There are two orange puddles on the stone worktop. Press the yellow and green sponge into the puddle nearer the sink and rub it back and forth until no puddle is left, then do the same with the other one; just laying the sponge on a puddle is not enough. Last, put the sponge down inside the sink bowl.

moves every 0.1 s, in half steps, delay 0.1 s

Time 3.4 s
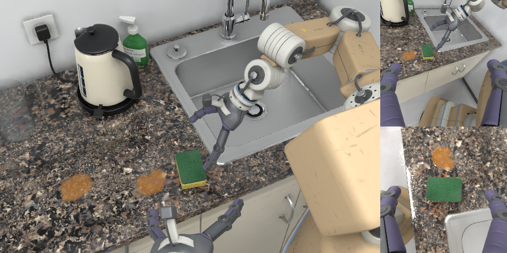C551 R503724419443581488479500598126t500427646i500572647e586673458 L499675345517548586596472497126t500575646i500426647e460663246

R503540497e493552499 L503540497e499550504
R501538496e491554498 L503538497e498548506
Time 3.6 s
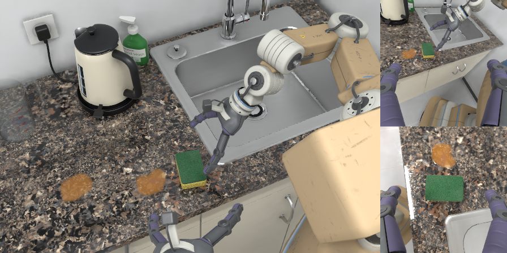C551 R503729419443581488479500598126t500427646i500572647e585678458 L499679345516548586596472497126t500575646i500426647e460667246

R500522497e490544500 L503522497e498534506
Re490524500
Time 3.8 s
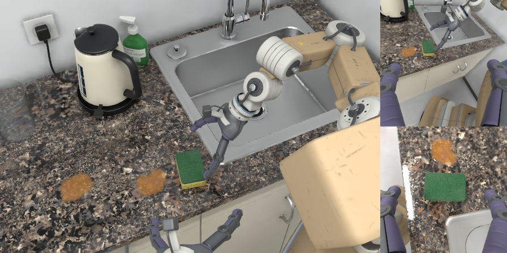C551 R503733419443581488479500598126t500427646i500572647e585683458 L499683345517548586596472497126t500575646i500426647e460672247

hold
hold
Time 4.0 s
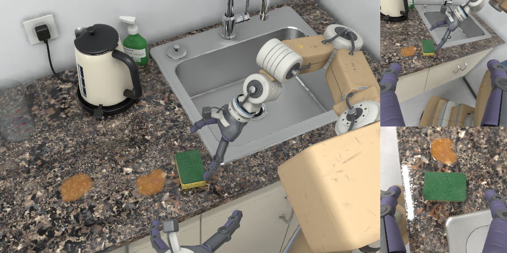C551 R503733419443581488479500598126t500427646i500572647e584686458 L499683345517548586596472497126t500575646i500426647e460674248

L501500496
hold
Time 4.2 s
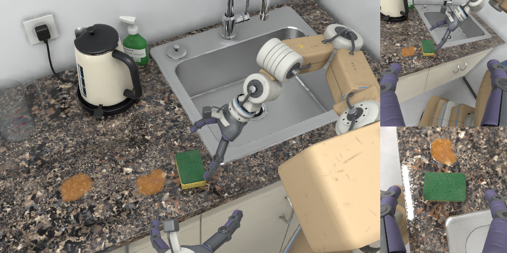C551 R503733419443581488479500598126t500427646i500572647e584686458 L499683345517548586596472497126t500575646i500426647e460674248

R500500497t500509500i500495500
R497510497t500510500
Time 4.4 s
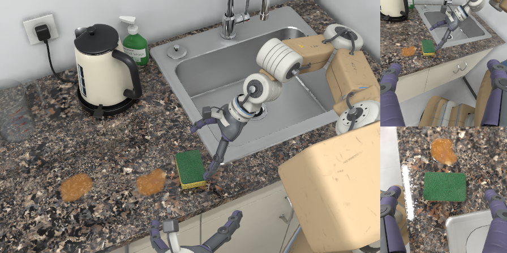C551 R503733419443581488479500598126t500427646i500572647e584686458 L499683345517548586596472497126t500575646i500426647e460674248

R493524496t500504500i500496500e494508498
R487546497t500501500i500496500e494514495
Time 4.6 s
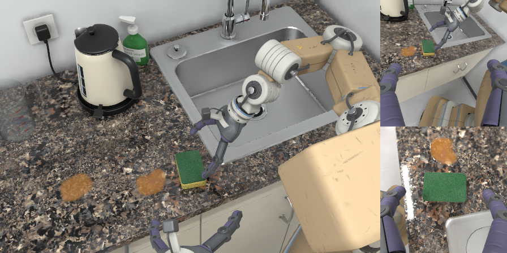C551 R502735419443581488479500598115t500435646i500567647e584687458 L499683345517548586596472497126t500575646i500426647e460674248

R483560496t500501500i500496500
R483558496i500496500
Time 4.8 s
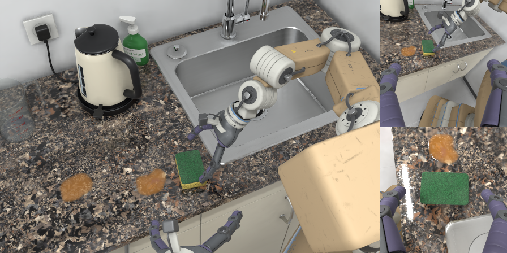C551 R501740419443581488479500598114t500435647i500565647e584688457 L499683345516548586596472497126t500575646i500426647e460674248

R485548496t500502501i500494501
R491534495t500499500i500500499
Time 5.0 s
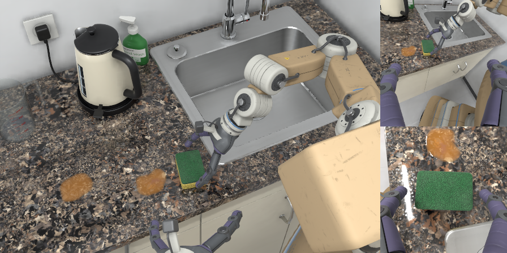C551 R498748419443581487479500598109t500436647i500562647e583693456 L499683345516548586596472497126t500575646i500426647e460674248

R495522496t500505501i500491501
R500512497t500499499i500502499
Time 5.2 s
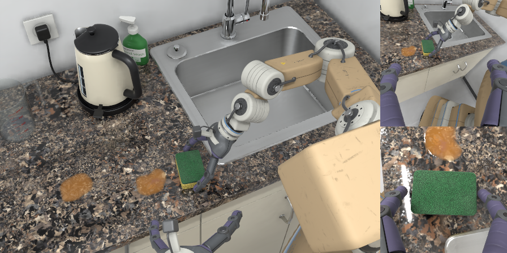C551 R498750419443581488479500598108t500436647i500561647e583694456 L499683345517548586596472497126t500575646i500426647e460674248

Rt500500499
hold
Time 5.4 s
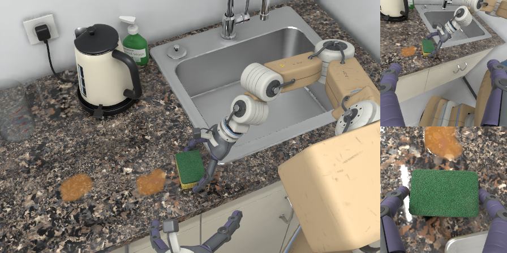C551 R497751419443581488479500598105t500438647i500559647e583695456 L499683345517548586596472497126t500575646i500426647e460674248

hold
Rt500509500i500491500
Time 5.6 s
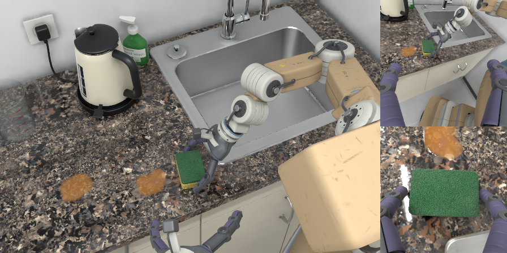C551 R498751419443581488479500598108t500437646i500562647e583695456 L499683345517548586596472497126t500575646i500426647e460674248

Rt500513500i500488500
Ri500488500
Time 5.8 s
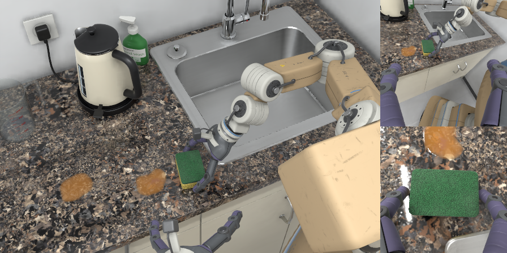C551 R498751419443581488479500598099t500442646i500558647e583695456 L499683345517548586596472497126t500575646i500426647e460674248

Rt500506500i500488500
Rt500504500i500494500
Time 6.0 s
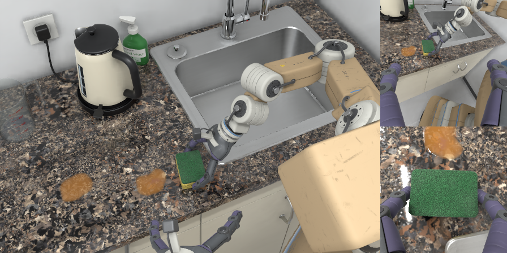C551 R498751419443581488479500598088t500448646i500553646e583695456 L499683345517548586596472497126t500575646i500426647e460674248

Rt500506500i500494500
Rt500508500i500494500
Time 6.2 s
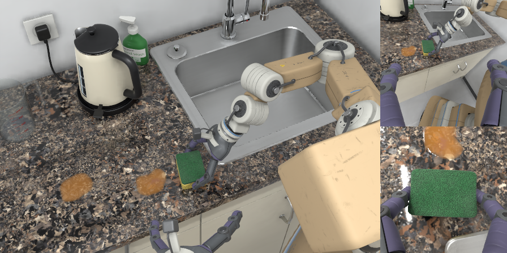C551 R498751419443581488479500598085t500449646i500550646e583695456 L499683345517548586596472497126t500575646i500426647e460674248

Rt500503500
Rt500503500
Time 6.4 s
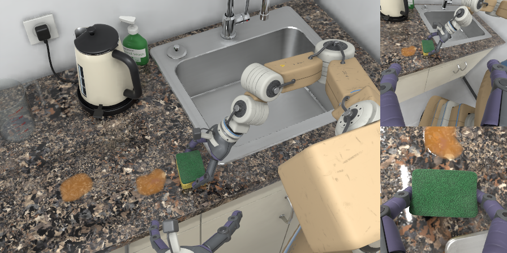C551 R498751419443581488479500598082t500451646i500550646e583695456 L499683345517548586596472497126t500575646i500426647e460674248

Rt500503500
hold
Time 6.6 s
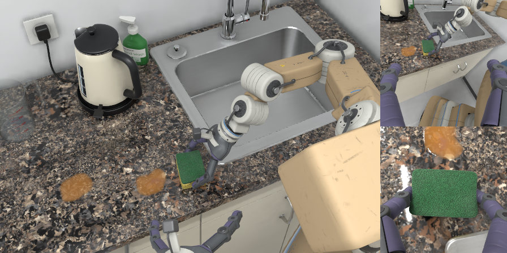C551 R498751419443581488479500598082t500450646i500549646e583695456 L499683345517548586596472497126t500575646i500426647e460674248

Rt500504500
Rt500505500i500499500
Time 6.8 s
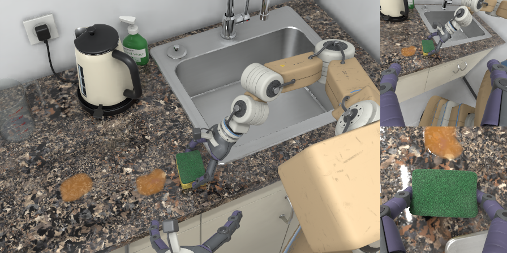C551 R498751419443581488479500598082t500451646i500549646e583695456 L499683345517548586596472497126t500575646i500426647e460674248

hold
Rt500500501i500498500
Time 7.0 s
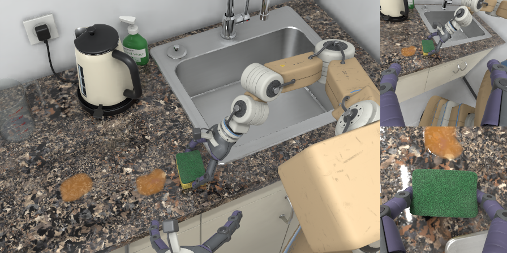C551 R498751419443581488479500598082t500452646i500551646e583695456 L499683345517548586596472497126t500575646i500426647e460674248

Rt500504500i500489500
Rt500509500i500482500
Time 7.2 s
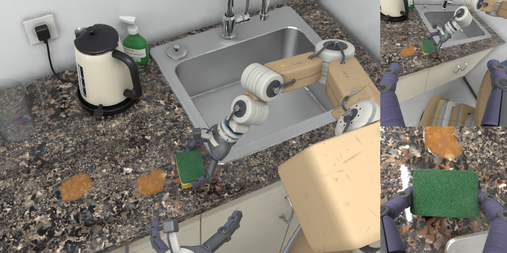C551 R498751419443581488479500598084t500451646i500551646e583695456 L499683345517548586596472497126t500575646i500426647e460674248

Rt500513499i500479499
R500494497t500512499i500482499
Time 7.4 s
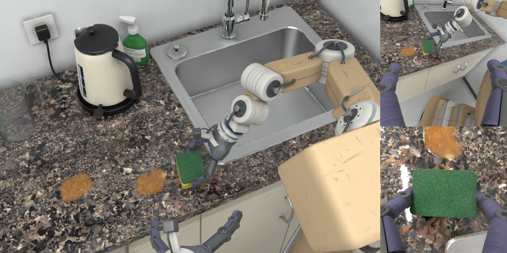C551 R498751419443581488479500598074t500454646i500545646e583695456 L499683345517548586596472497126t500575646i500426647e460674248

R500484497t500512499i500484498
R494470495500502500500t500512499i500484498
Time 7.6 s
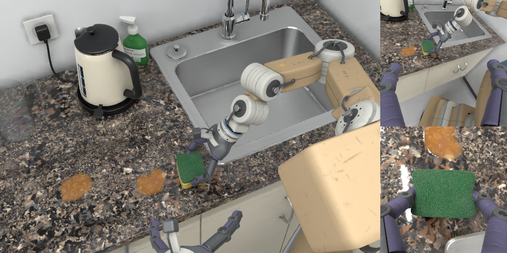C551 R497751419443581488479500598066t500457646i500540646e583695456 L499683345517548586596472497126t500575646i500426647e460674248

R479454491500508500500t500509500i500489499
R460448482500514500500t500507500i500492500e422494497
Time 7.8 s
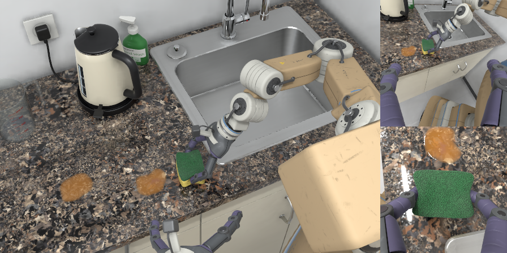C551 R496747418443581488480500598060t500460646i500537646e582694456 L499683345516548586596472497126t500575646i500426647e460674248

R431464474500520503500t500505500i500494500e394494487
R412484468500522503500t500504500i500495500e380492476
